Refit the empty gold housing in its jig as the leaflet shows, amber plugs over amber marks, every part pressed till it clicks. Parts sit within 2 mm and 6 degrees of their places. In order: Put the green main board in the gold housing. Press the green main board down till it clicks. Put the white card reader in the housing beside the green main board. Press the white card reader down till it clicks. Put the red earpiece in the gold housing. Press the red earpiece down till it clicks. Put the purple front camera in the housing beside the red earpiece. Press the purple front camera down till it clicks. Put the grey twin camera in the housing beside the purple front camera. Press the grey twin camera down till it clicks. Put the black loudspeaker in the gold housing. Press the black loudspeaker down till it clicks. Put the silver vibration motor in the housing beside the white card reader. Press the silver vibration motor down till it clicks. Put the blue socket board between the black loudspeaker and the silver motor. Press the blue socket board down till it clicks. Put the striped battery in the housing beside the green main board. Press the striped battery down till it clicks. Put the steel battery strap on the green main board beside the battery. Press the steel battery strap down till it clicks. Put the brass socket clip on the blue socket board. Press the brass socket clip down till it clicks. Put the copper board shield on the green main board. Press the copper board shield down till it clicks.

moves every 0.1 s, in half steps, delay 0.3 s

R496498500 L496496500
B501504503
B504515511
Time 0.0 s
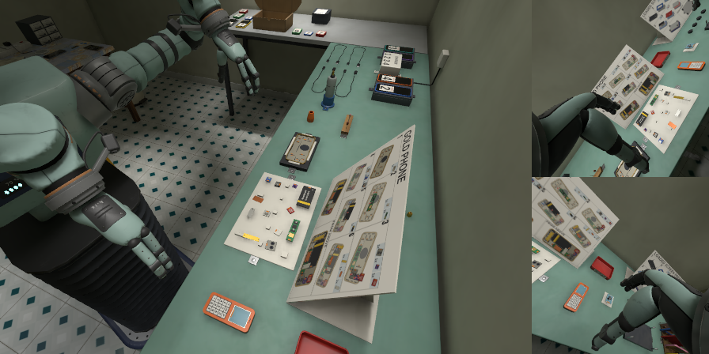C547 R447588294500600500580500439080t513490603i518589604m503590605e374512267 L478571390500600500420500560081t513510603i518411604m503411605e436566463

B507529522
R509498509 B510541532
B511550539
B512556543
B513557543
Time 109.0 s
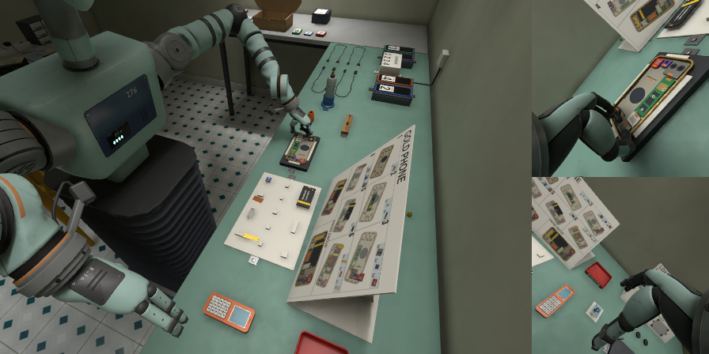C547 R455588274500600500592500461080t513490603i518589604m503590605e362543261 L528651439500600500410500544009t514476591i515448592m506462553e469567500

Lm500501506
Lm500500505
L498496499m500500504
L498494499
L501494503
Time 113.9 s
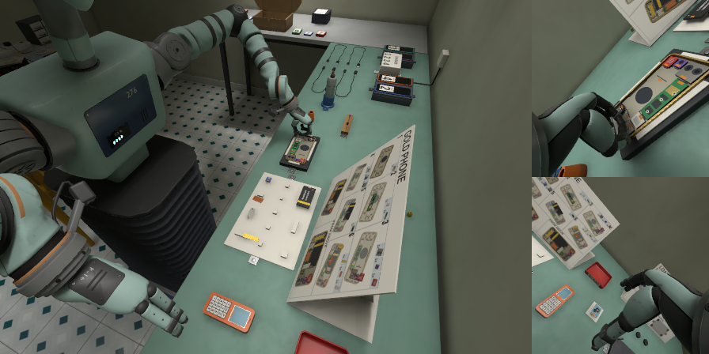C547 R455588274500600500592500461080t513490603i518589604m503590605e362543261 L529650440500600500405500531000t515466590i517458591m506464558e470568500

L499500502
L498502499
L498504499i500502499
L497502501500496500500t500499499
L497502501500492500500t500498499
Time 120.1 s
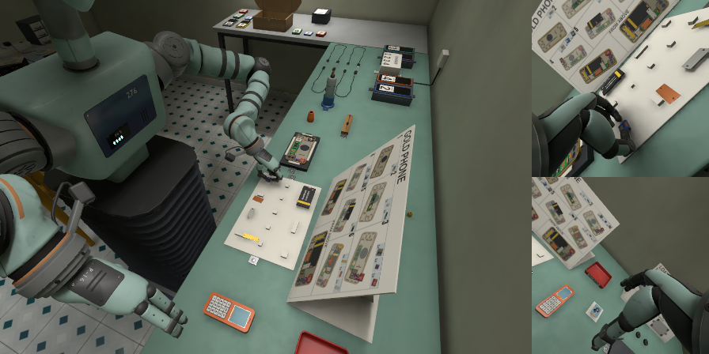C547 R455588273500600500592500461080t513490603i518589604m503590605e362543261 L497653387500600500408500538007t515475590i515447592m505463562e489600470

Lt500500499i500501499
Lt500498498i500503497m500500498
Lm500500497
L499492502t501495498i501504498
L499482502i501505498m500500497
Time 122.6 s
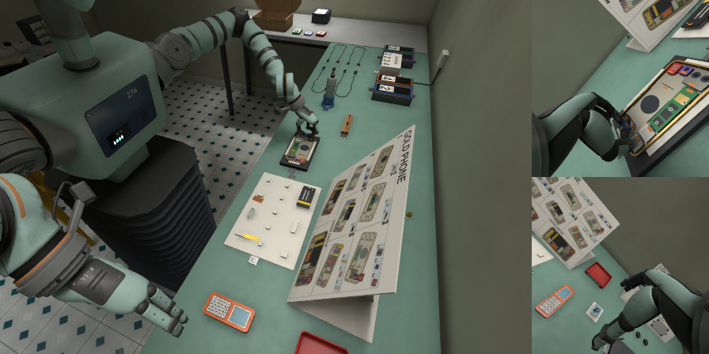C547 R455588274500600500592500461080t513490603i518589604m503590605e362543261 L533648438500600500408500538006t515475591i515451592m505462553e471569499

hold
hold
L498496499
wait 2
L498504499500498500500
L498510499500494500500e509506493
L498510499e506508496
L498508499e503508499
hold
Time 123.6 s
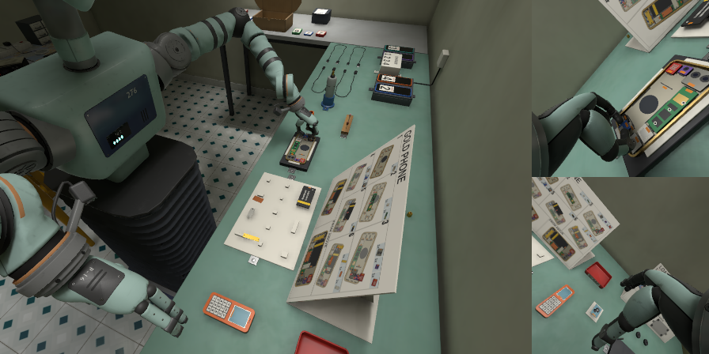C547 R455588274500600500592500461080t513490603i518589604m503590605e362543261 L533650437500600500407500536006t515475591i515451592m505462553e472570498

hold
hold
Lt501496499i501503499
Lt500501500i500501500
Li500499500
Lt500502500i500498500
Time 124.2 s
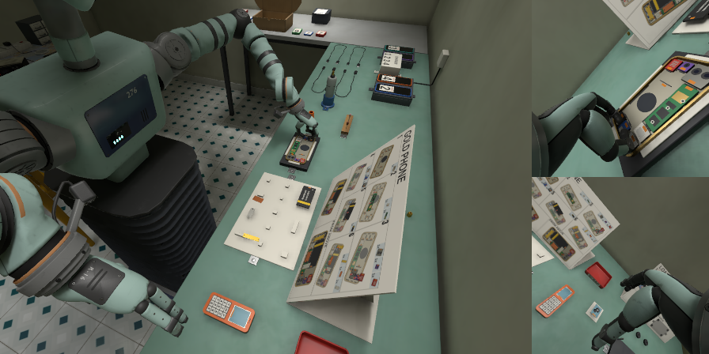C547 R455588274500600500592500461080t513490603i518589604m503590605e362543261 L533651437500600500407500536006t514475591i515451592m505462553e473571498

Lt500503500i500497500
Lt500502500i499495500m500501504
Lt500501500m500500505
Lt500499500m500500505
L499496502m500500505
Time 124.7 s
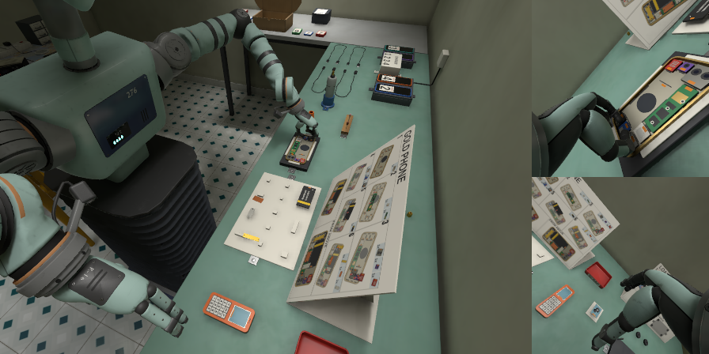C547 R455588274500600500592500461080t513490603i518589604m503590605e362543261 L533651437500600500407500536009t514477591i515448592m505462553e473571498

L499492504m500501504
L499492504m500501503
hold
Lm500500501
hold
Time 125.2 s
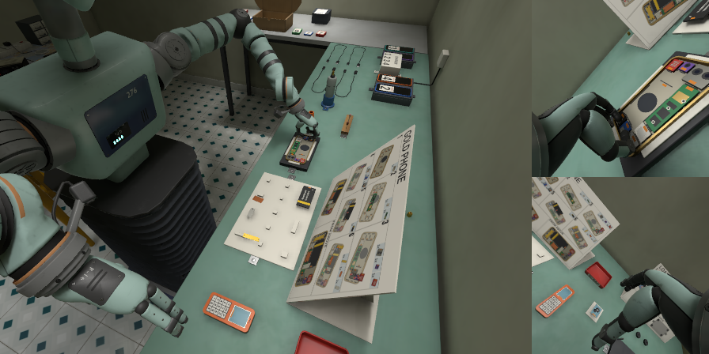C547 R455588274500600500592500461080t513490603i518589604m503590605e362543261 L533651437500600500407500536010t514477591i514445592m505463561e472570498

hold
Lt501495500i501505500
hold
Lt500496500i500505500
Lt500498500i500505500
Li501505500
Lt500499500i501506500
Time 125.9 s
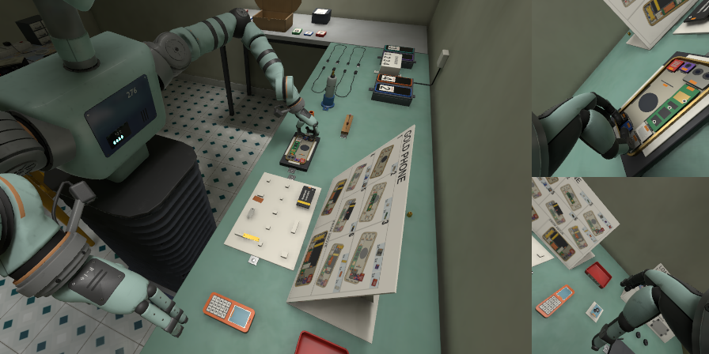C547 R455588274500600500592500461080t513490603i518589604m503590605e362543261 L533650438500600500407500536003t515472591i515449592m505464562e472570498

Lt500497499i501505499
Lt500496500i500504499
Lt500496500
Lt500496500
Lt500496500
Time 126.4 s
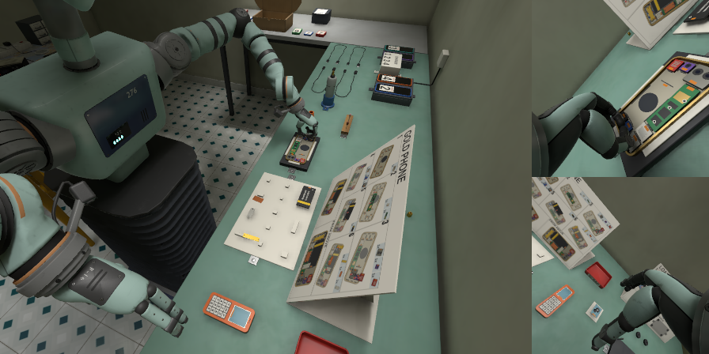C547 R455588274500600500592500461080t513490603i518589604m503590605e362543261 L533650438500600500407500536000t515469590i516457592m505464562e472570498

L499498502t500500499
Lt500498498i500503498m500500499
Li501503498m500500498
Lm500500497
L497498501
L497500501m500500498
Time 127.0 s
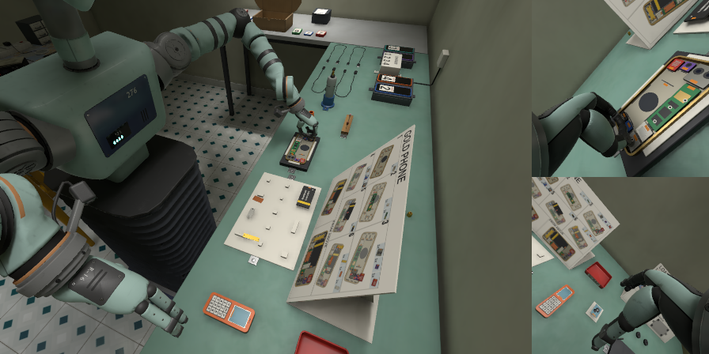C547 R455588274500600500592500461080t513490603i518589604m503590605e362543261 L533651438500600500407500536000t514467590i516458591m505464561e472570498

L498502499m500500498
L498502499
hold
L497500501500496500500
L499500502500490500500
L499500502500488500500
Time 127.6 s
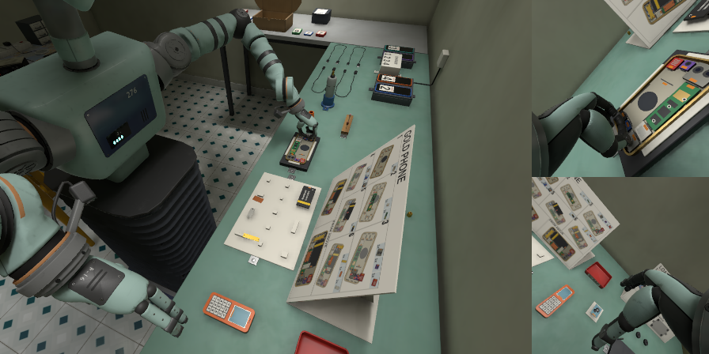C547 R455588274500600500592500461080t513490603i518589604m503590605e362543261 L533651438500600500407500536000t514467590i517458591m506463558e472571498

L497502501
L498508499
L498514499
L497516501i500502500
hold
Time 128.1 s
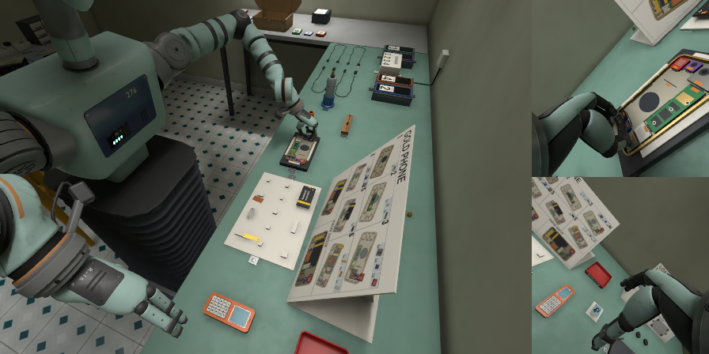C547 R455588274500600500592500461080t513490603i518589604m503590605e362543261 L533652438500600500405500530000t514467589i517458590m506463558e473572498

L497512501
L497504501
L497496501
L497488501
L497486501t501498500
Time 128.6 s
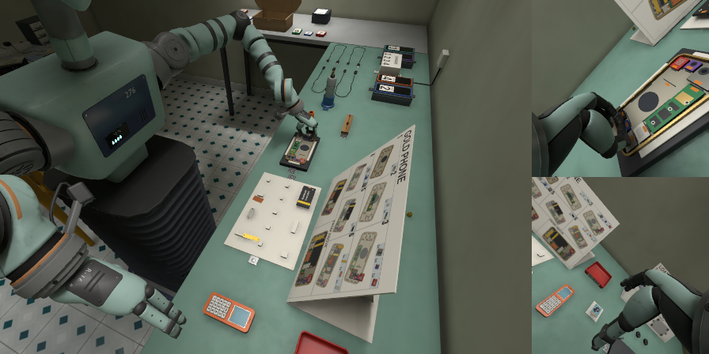C547 R455588273500600500592500461080t513490603i518589604m503590605e362543261 L533652438500600500405500530000t514467589i517458590m506463558e473572498

hold
L498494499
hold
hold
L497492490t501500500i500499500
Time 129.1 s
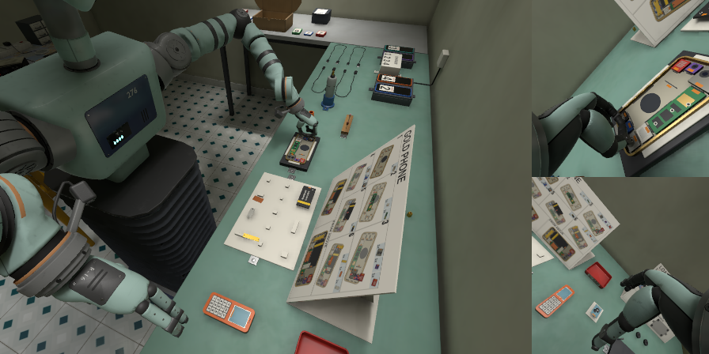C547 R455588274500600500592500461080t513490603i518589604m503590605e362543261 L533650438500600500405500530000t514467590i516458591m506464557e472571498

L495486474t499509503i498489501m500500502
L491478441500502500500t498519502i497477501m500500504
L487470405500504500500t497521501i497476500m500500505
L484474380500504500500t499516499i498483499
L483484371500504500500t499508498
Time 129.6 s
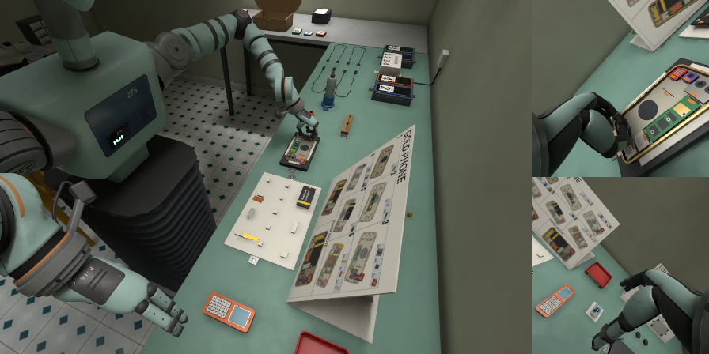C547 R455588274500600500592500461080t513490603i518589604m503590605e362543261 L533648431500600500405500530006t514474592i515448592m506464559e475572496

L483490371501504498500e560550416
L483494373501504498500t500501499
L483496378500506500500
L482498386
L484498402498504499500
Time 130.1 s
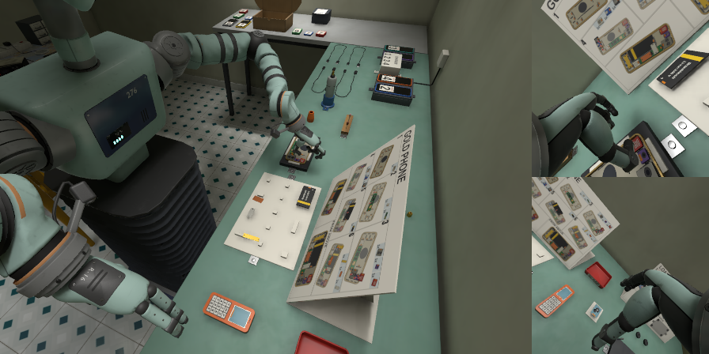C547 R455588274500600500592500461080t513490603i518589604m503590605e362543261 L529644397500600501406500534030t512490591i513431591m505464563e490586476

L489496418498504499500
L491496441498504499500
L494496461
L495498479
L497498492
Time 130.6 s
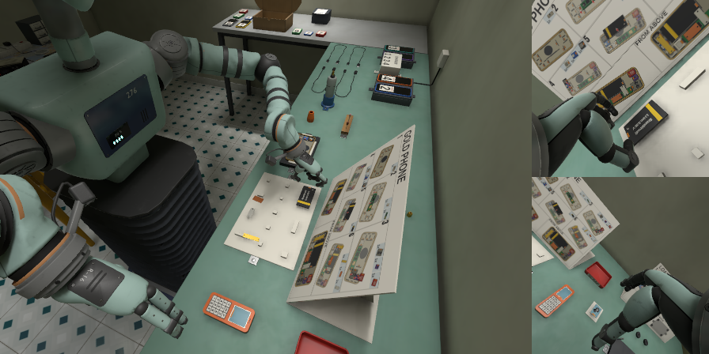C547 R455588273500600500592500461080t513490603i518589604m503590605e362543261 L525644371500600500407499538030t513490591i513431591m505464563e497593455

hold
L499496502500502500500
hold
hold
hold
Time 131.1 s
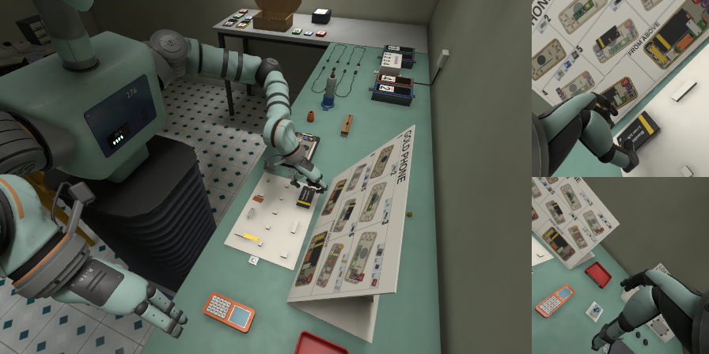C547 R455588273500600500592500461080t513490603i518589604m503590605e362543261 L525644368500600500408500539030t513490591i513431591m505464563e497594452

hold
L499498504
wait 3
L499508502
L499520504500498500500
L499526504
